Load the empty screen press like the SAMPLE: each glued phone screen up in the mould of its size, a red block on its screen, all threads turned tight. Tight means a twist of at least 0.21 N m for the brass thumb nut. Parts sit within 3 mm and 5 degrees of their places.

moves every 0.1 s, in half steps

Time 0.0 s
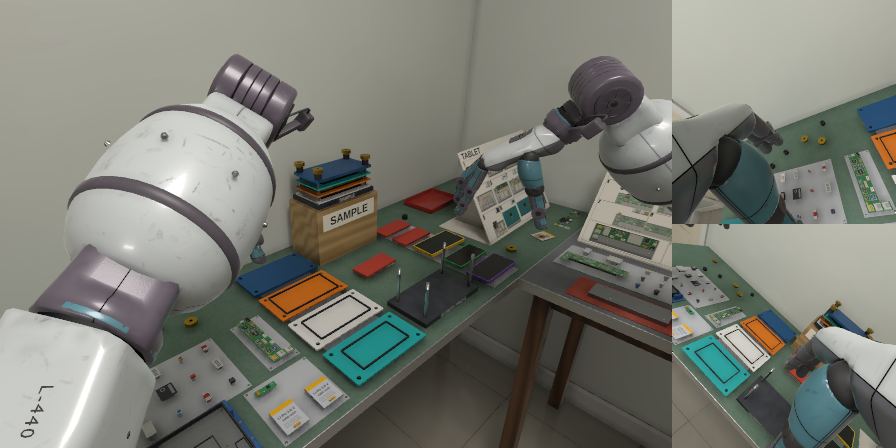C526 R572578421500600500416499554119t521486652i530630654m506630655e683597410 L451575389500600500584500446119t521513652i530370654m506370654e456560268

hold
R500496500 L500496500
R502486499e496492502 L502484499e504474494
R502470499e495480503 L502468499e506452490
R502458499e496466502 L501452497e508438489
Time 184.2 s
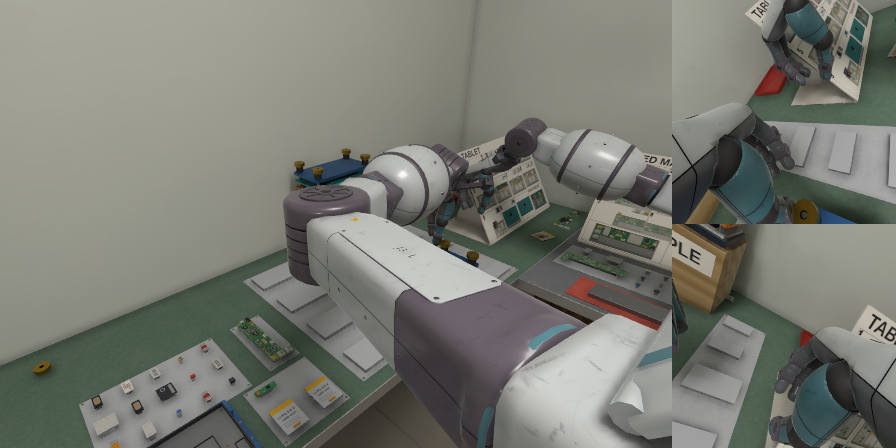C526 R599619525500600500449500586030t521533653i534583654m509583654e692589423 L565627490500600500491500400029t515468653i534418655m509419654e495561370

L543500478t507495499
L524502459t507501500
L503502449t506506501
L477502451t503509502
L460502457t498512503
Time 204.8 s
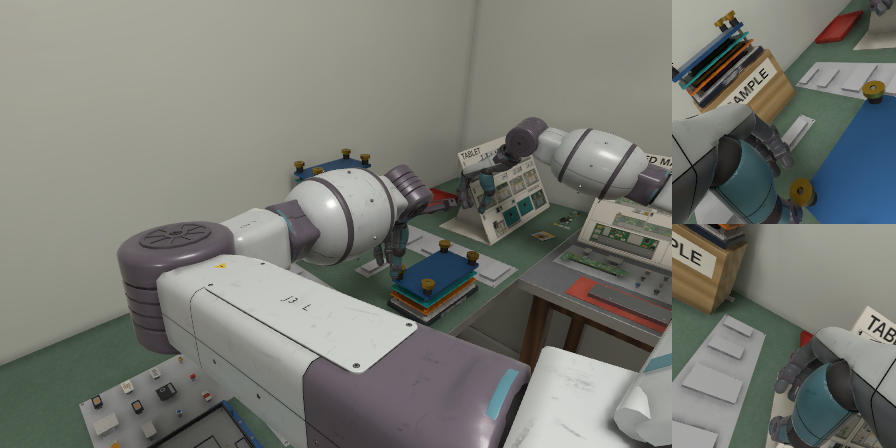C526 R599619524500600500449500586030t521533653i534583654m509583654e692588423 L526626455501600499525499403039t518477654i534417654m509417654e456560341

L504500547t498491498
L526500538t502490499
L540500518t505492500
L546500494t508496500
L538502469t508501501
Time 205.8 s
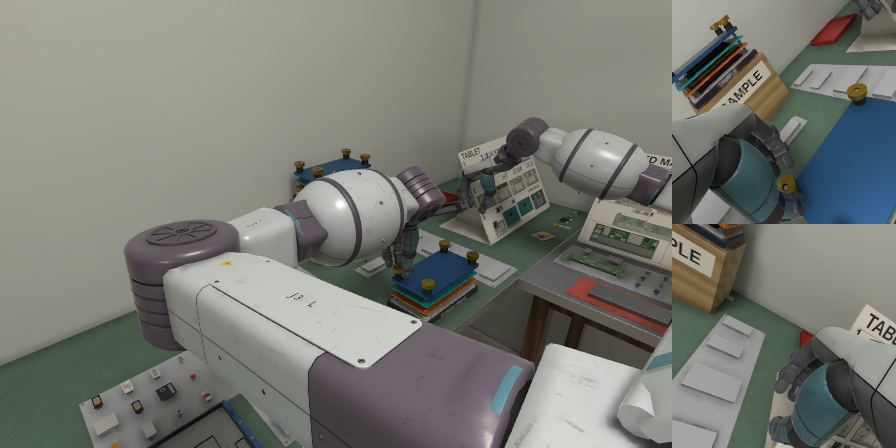C526 R599619524500600500449500586030t521533653i534583654m509583654e692588423 L530626451501600500525499403037t528474654i534417654m509417654e456560342

L459502530t491500500
L477502548t492493499
L505500549t497490499
L526500538t502489499
L542498517t505491499
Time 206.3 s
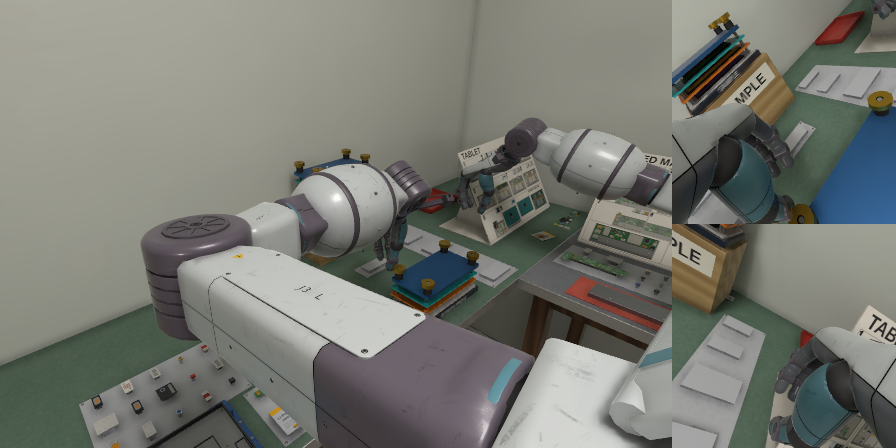C526 R599619525500600500449500586030t521533653i534583654m509583654e692588423 L528627461501600499524499403028t515465653i534417654m509417654e460560345

L546500494t507495499
L537500470t507501500
L519502453t506505501
L496502444t503509502
L479504446t498511503
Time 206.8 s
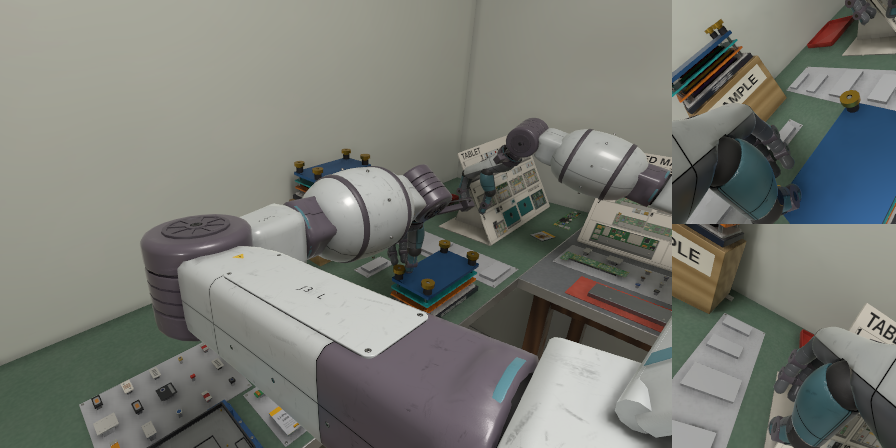C526 R600619525500600500449500586030t521533653i534583654m509583654e692588423 L534626452501600500525500403025t528462652i534417654m509417654e459560345

L478502466t495510502
Lt493506501
L497500499t497501500
Lt499498500
L501500502
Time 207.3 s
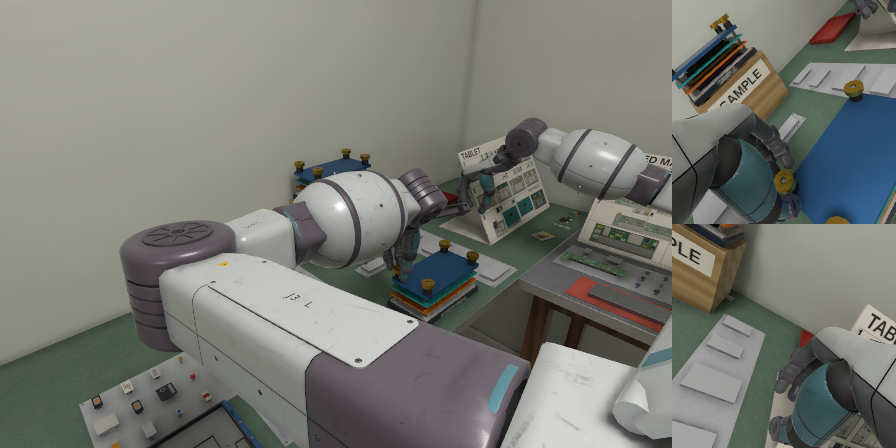C526 R599619525500600500449500586030t521533653i534583654m509583654e692588423 L532627449501600499525499403031t522468654i534417654m509417654e456560341

L498500505
L493500513
L479502515
L465502520t499498499
L463502534t498495499
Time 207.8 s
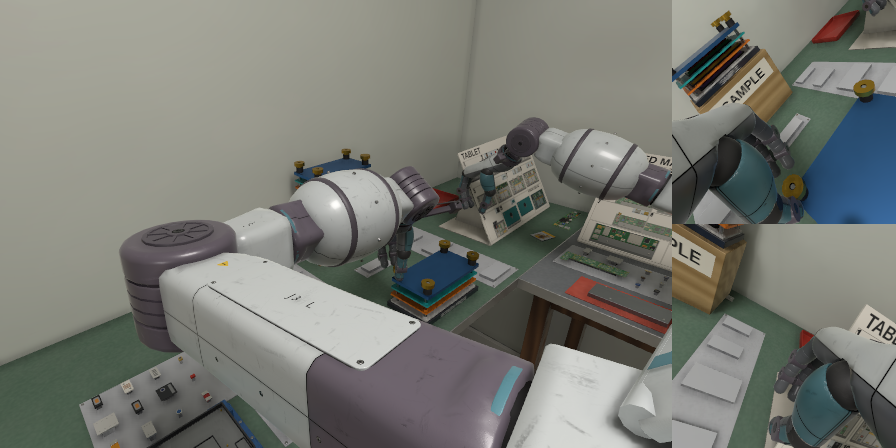C526 R599619524500600500449500586030t521533653i534583654m509583654e692588423 L528627452501600499525499403039t522476654i534417654m509417654e456560341

L477502548t498490498
L500500549t500486498
L523500542t504485498
L543500519t505492499
L546500493t504498500
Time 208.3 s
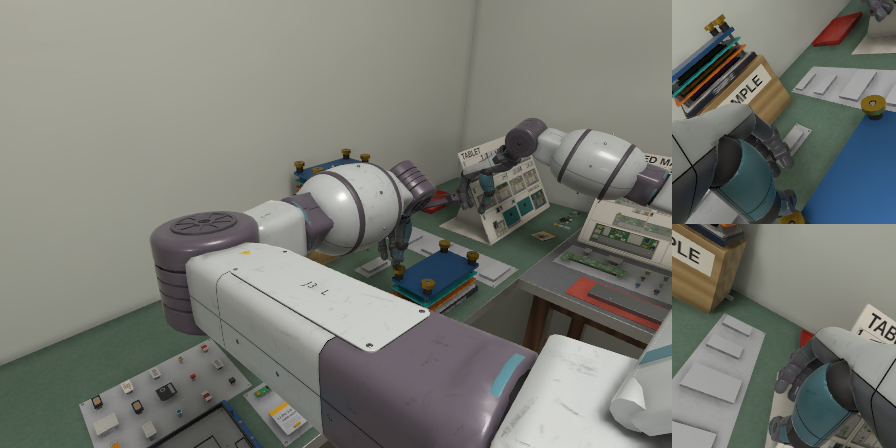C526 R599619525500600500449500586030t521533653i534583654m509583654e692588423 L531627461501600499525499403023t521461652i534417654m509417654e461560347

L534500469t503502501
L515502454t502505501
L494502447t499507501
L480504447t496512503
L479504463t492515503
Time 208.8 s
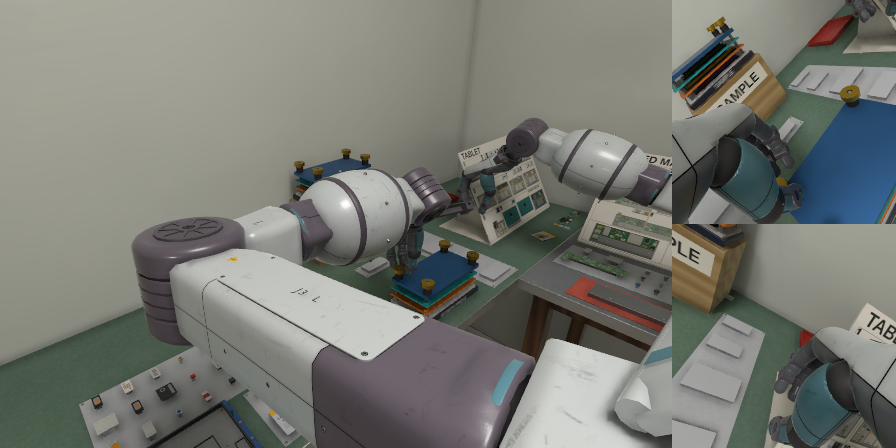C526 R600619525500600500449500586030t521533653i534583654m509583654e692588423 L533627450500600500525500403027t527464653i534417654m509417654e457560343

L485502483t489512502
Lt495505500
Lt499499500
Lt501496499
hold
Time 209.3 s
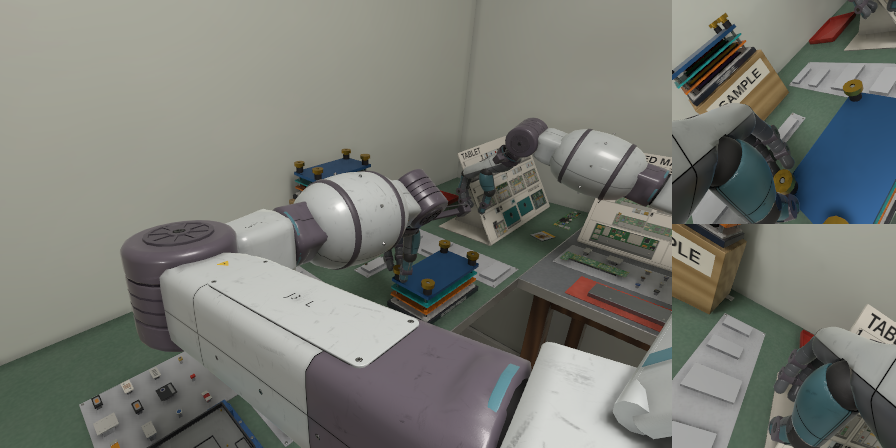C526 R599619525500600500449500586030t521533653i534583654m509583654e692588423 L532627449501600499525499403031t521468653i534417654m509417654e456560341

Lt501498500
hold
L500500500
hold
hold
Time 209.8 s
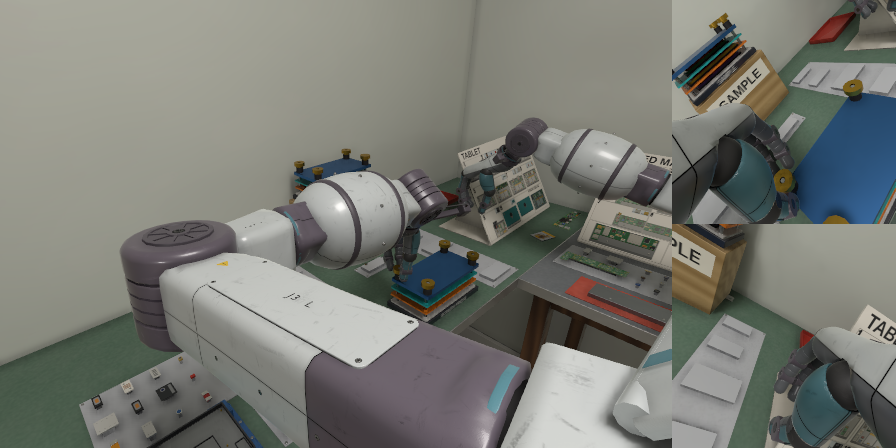C526 R599619525500600500449500586030t521533653i534583654m509583654e692588423 L532627449501600499525499403030t521467653i534417654m509417654e456560341

hold
R496498493500496500500t500498500i500503500m500502500 L500498500500496500500t500502500i499498500m500497500
R495494485500492500500 L500498500500486500500
R493492472500486500500 L501500502500454500500
R489492461500478500500 L502502499500422500500e552518550
R485496447500472500500 L503500501499406503500
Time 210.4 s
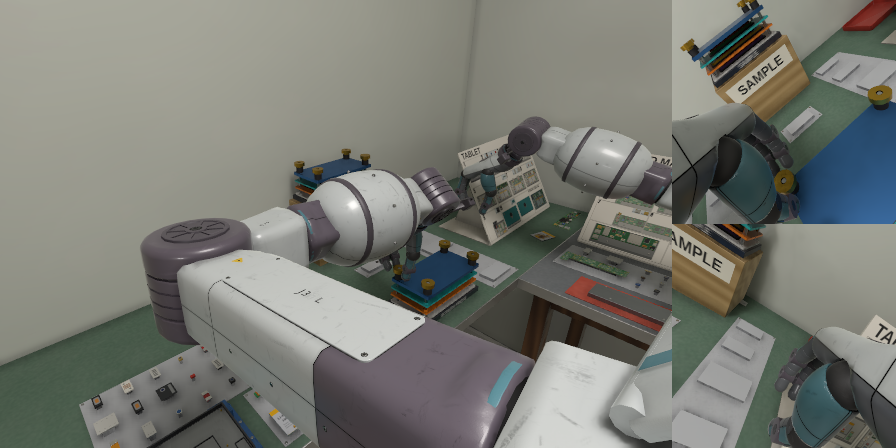C526 R597617519501600500440500580034t521531653i534586654m509585654e695586422 L532627449502600500553499415034t521469653i533415654m509414654e461562347

R484496441498468501500 L503500501499408503500
R481494436498464501500 L503500501499440503500
R477492433498464501500
R476490431498464501500 L499502498497496504500
R476488431498464501500 L498502496499500503500
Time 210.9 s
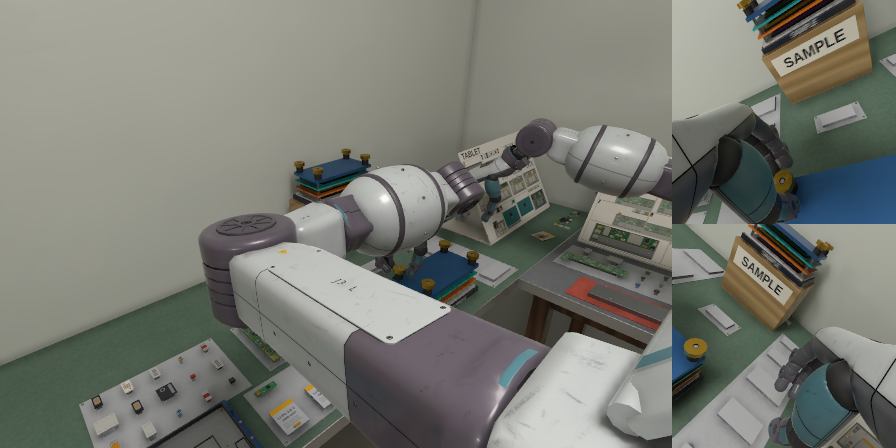C526 R592616502501600501418500558034t521531653i534586654m509585654e701582419 L532627449501600500585499447034t521469653i533415654m509414654e471565355

R479490432498464501500 L500500500
R480490434496464502500
R480492434496464502500
R478492435498464501500
R478496435498462501500
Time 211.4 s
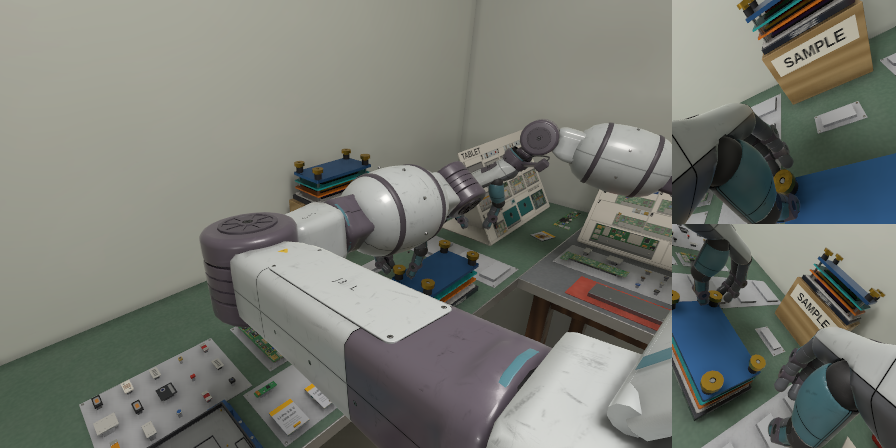C526 R586613485500600501404500528034t521531653i534586654m509585654e704580417 L532627449500600500584500446034t521469653i533415654m509414654e471565355

R478502435498462501500
R479508437497464499500
R481514440497466499500
R482516446498468501500
R485518454498474501500
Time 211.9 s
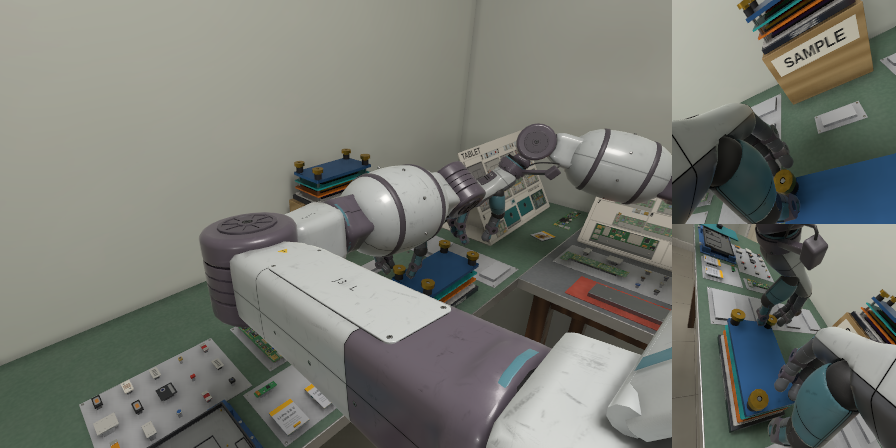C526 R581616469500600501400500497034t521531653i534586654m509585654e702583417 L532627449500600500584500446034t521469653i533415654m509414654e471565355

R490516467497482499500
R494514479497488499500
R497508490
hold
hold
hold
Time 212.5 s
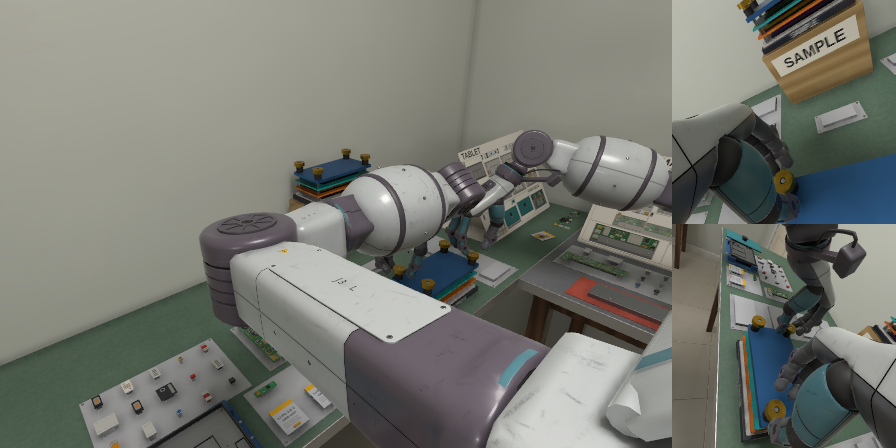C526 R580618464500600500401500487034t521531653i534586654m509585654e701586417 L532627449500600500584500446034t521469653i533415654m509414654e471564355

hold
hold
L497502499
hold
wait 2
R499510498 L493500504
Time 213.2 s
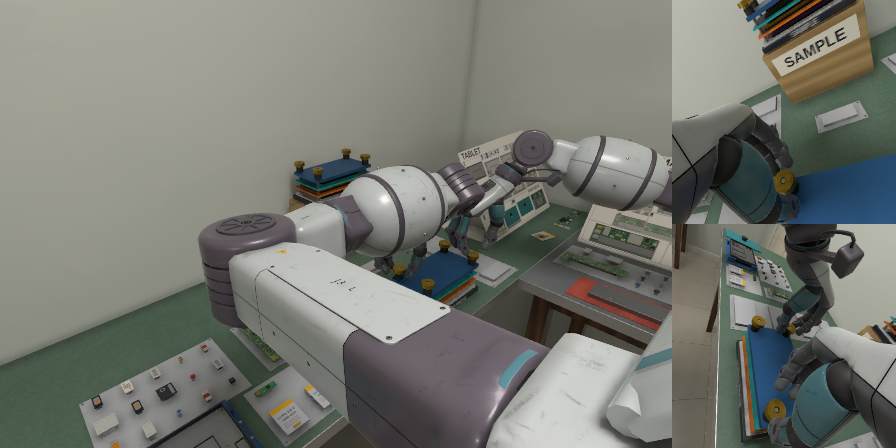C526 R579618464500600500401500487034t521531653i534586654m509585654e701586417 L532627449500600500584500446034t521469653i533415654m509414654e471565355

R499520498 L483500506
R499526498 L470500499
R500524500 L460500491
R498516501 L452500502e476504479
L452500520t500491499
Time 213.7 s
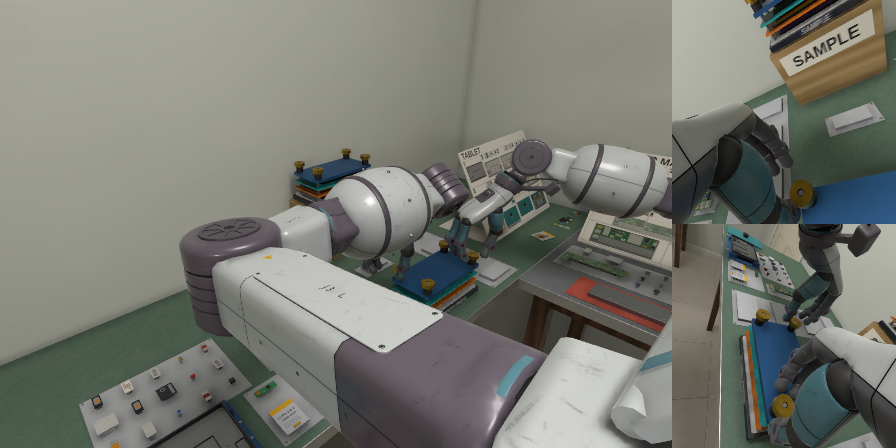C526 R580624463500600500401500487034t521531653i534586654m509585654e701588416 L524627449500600500584500446041t519476654i533415654m509414654e467564351

L470502538t503491499
L492500547t505491499
L522502538t505496499
L539500525
L547500501t502502500
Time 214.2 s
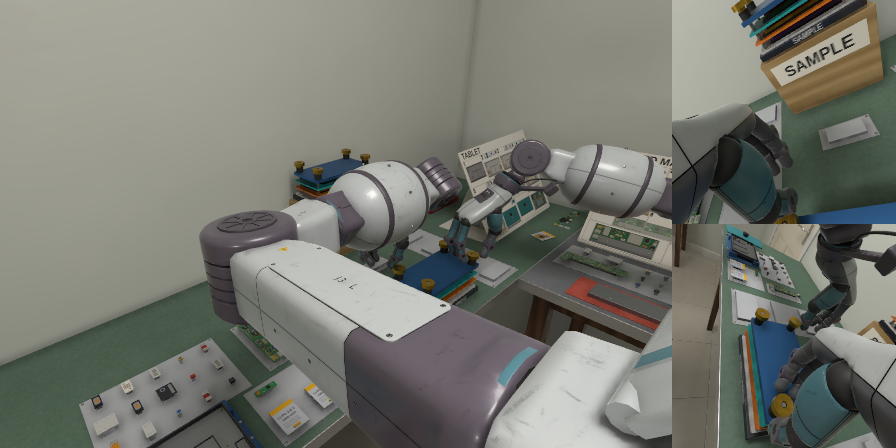C526 R579624464500600500401500487034t521531653i534586654m509585654e701588416 L524627458500600499584499446026t522461651i533415654m509414654e471564355

L545500477t501507501
L538502456t499509502
L528504445t495514503
L518504455t490518504
L503502476t488515502
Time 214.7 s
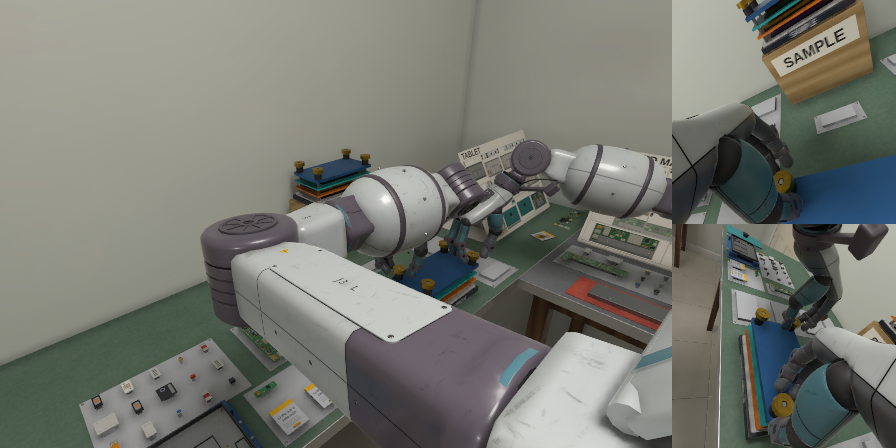C526 R579624463500600500401500487034t521531653i534586654m509585654e701588416 L532627449500600500585500447037t523472654i533415654m509414654e471565355

R499498498 Lt496502500
Lt499497499
Lt501495499
Lt501497500
L502500499
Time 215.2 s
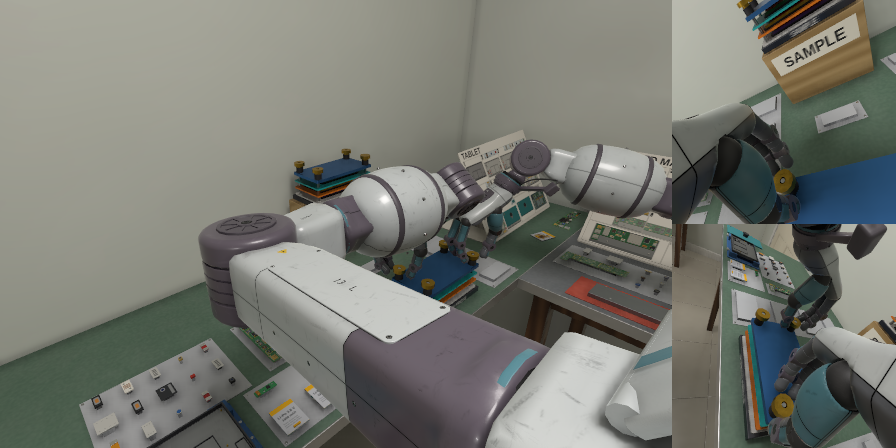C526 R579624463500600500401500487034t521531653i534586654m509585654e701588416 L532627449500600500584500446035t521470653i533415654m509414654e471565355

R500498500 L502500499
R501500502
hold
hold
hold
Rt500504500i500498500m500497500 Lt500497500i500502500m500503500
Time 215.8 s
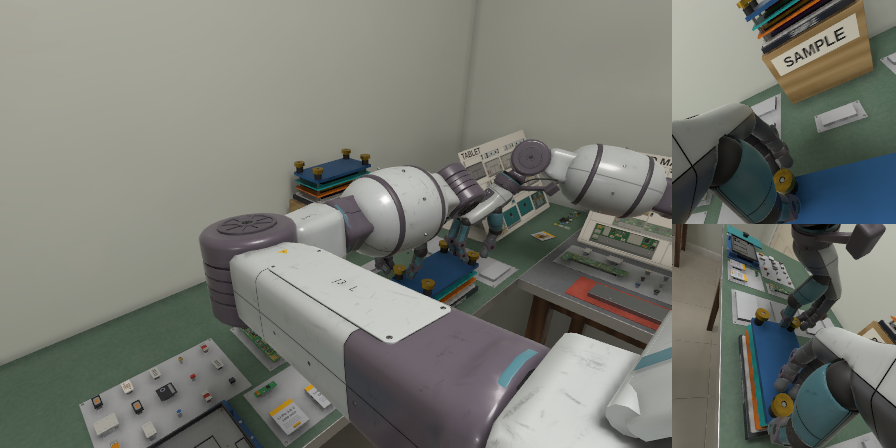C526 R580624464500600500401500487034t521531653i534586654m509585654e701588416 L532627449500600500584500446035t521470653i533415654m509414654e471565355

Rt500507500i500495500m500494500 Lt500493500i500506500m500506500
Rt500510500i500492500m500491500 Lt500490500i500509500m500509500
Rt500509500i500490500m500490500 Lt500490500i500510500m500510500
Rt500498500i500494500m500495500 Lt501496499i500499500m500500499
Rt501510497i499497499m500496498 Lt502487495i499503498m499502497
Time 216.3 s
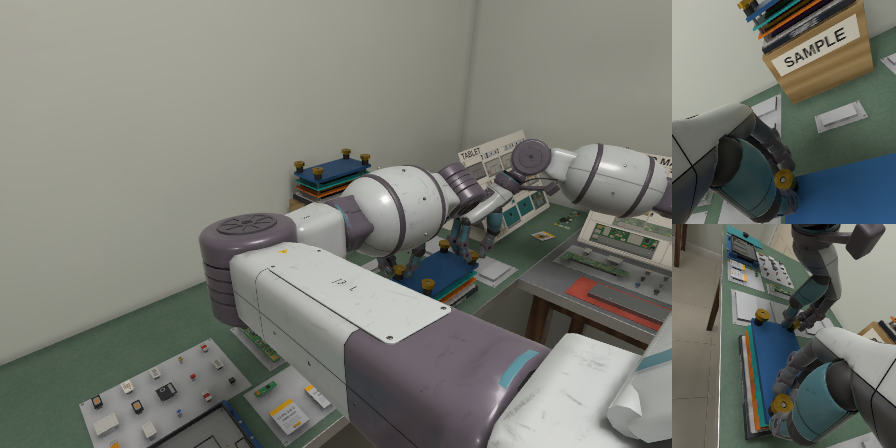C526 R579623463500600500401500487021t521537654i534578655m509577655e701588416 L532627449500600500584500446022t521464654i534421655m509422655e471565355

Rt503523492i498493497m499492495 Lt503476491i498508496m499507495
Rt504533487i498489495m499488493 Lt503472490i498512496m499510496
R500500500500518500500t504531489i498488496 L498498501500516500500i498513496
R500500500500552500500i498486495m499486494 L498498501500546500500t504472490i499515496m500512496e463492472
R499498498500576500500i497486496e541470475 L498498501500568500500
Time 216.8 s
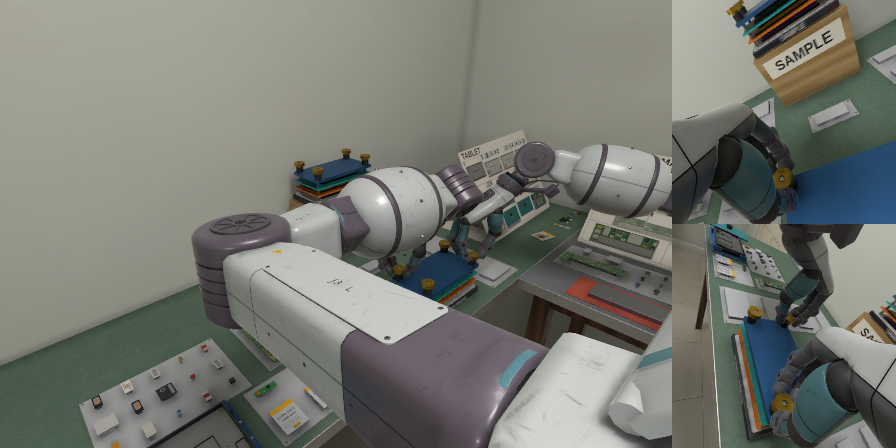C526 R580624464500600500400500504017t521540653i535579654m509577653e704584414 L532627449500600499576500435019t522461652i533421654m508424653e468564353

R497498499502582499500e530490476 L498498501502576499500m500510496
R498500501503582501500e515506481 L500498504501576497500t500473490i497515495
R499500503503582501500 L502498504501576497500
R499500503500584500500e481544498 L502498504501578497500
R499498503502586499500 L502498504501580497500
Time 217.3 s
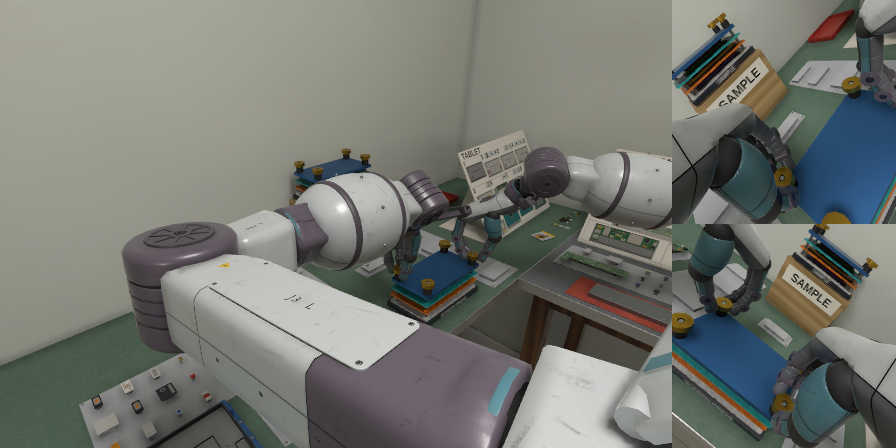C526 R579624463500600499429500570017t520540653i534578654m508577654e707587410 L532627448499600499517499401017t525460652i534421654m508425653e455560341

R499498503502586499500 L504498503501578497500e473448473
R499500503501584497500 L504498500501576497500t498473490m500509497e485408488
R500500504501588497500 L505498502501560497500e496414497
R500500504501596497500 L505498502501532497500
R500498504500584496500
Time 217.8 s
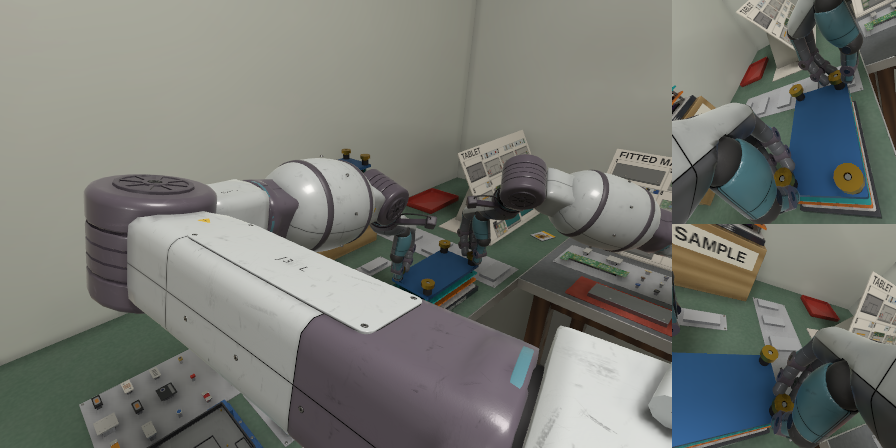C526 R579624463498600500502500600018t520539653i534578654m508576653e688608415 L532627449499600500462499407017t524460653i534422654m508424653e452545338

R499498503502546495500
L505498502t497473490
R504498503501502497500t507531489m500487495
hold
R502498504499502498500t504518495i499493498m500493497 L505498502499502498500t498485495i499508497m501505498
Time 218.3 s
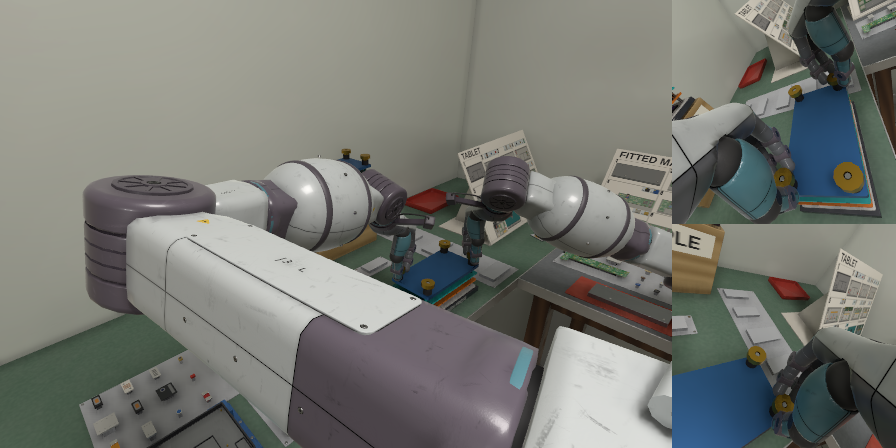C526 R579624463499600501522500598018t519539653i534577654m508577654e679613417 L532627449500600500462500408017t523461653i534422654m508425653e452545337

R502498504499506498500t500502500i500499500m500499500e496486511 L505498502499506498500t500499500i500501500m500501500
R502500504499488498500t500499500i500501500m500500499e527462509 Lt501500500i500499500m500499500
R504500503499444498500m500501500 L504498500500504500500t500499500
R504500500500414500500t501501499i500502500 L504500498500490500500t500499499i500498500m500499499e496510497
R504498500499414503500t500501499m500502500 L502500499500462500500t500499499i500498500m500499500e501514502
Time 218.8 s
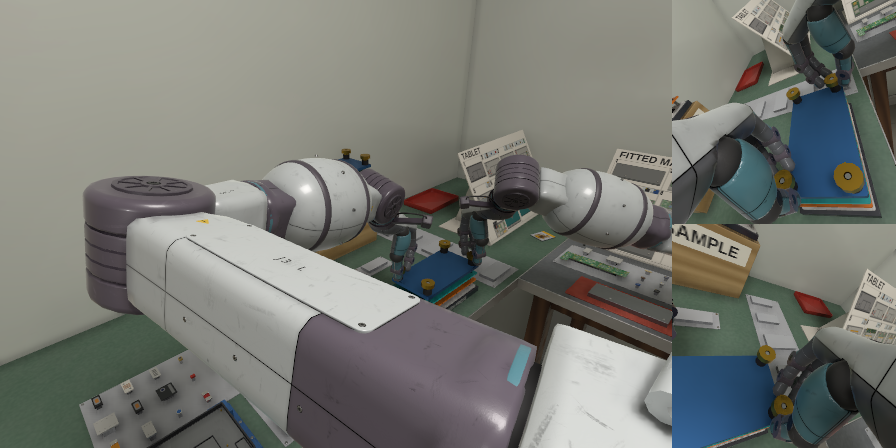C526 R579624463501600500490500599023t519535654i534579654m508578654e692601417 L532627449500600500461500408022t524464653i534421654m508423653e452546337

R503498501499422503500t499498499i500505500m500505500 L502500499498442501500t500502499i500495500m500496500
R501498502499424503500t500494500i500507500m500508500 L501500502500432500500t499505500i500495501m501493501
R500502500497418504500t502495500i500505500m501506500 L498504501500424500500t498506500i500497500m501493500
R500500500497414504500t502498500m501502500 L498502501501418502500t498503500i500499500m501496500
R501498502497418504500 L498498501500422504500t499501500i500499500m501499500
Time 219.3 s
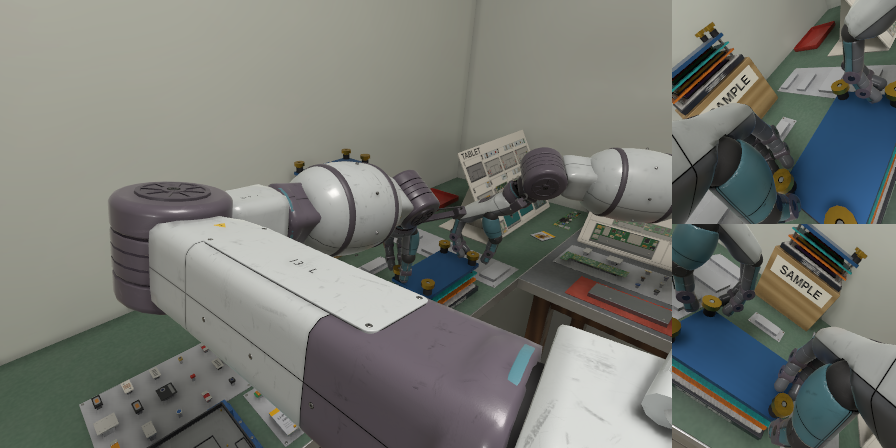C526 R579624463502600500426501567035t520530653i534586654m509585654e709576413 L532627449502600499521499402034t522470653i534416654m509414654e456549342

R500498504497424504500e513436507 L501500502500430504500
R500500504497426504500 L497500504499432503500
R500500504499426503500t501500500 L496500502499430503500
R499502503499424503500 L498500501499428503500
R498500501497432504500 L500500500500436504500
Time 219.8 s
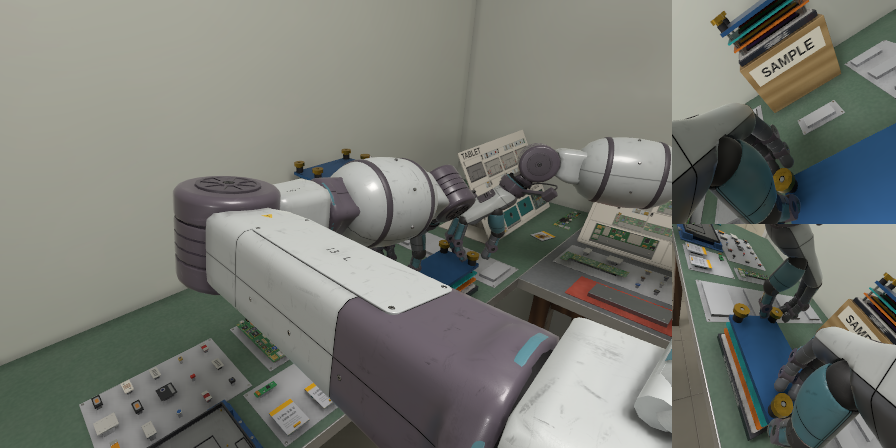C526 R580624464501600501400501505034t521530653i534586654m509585654e707575416 L532627449502600500574498433035t522470653i534415655m509414654e467551353

R497500499496458502500 L500500500500462504500
hold
hold
hold
hold
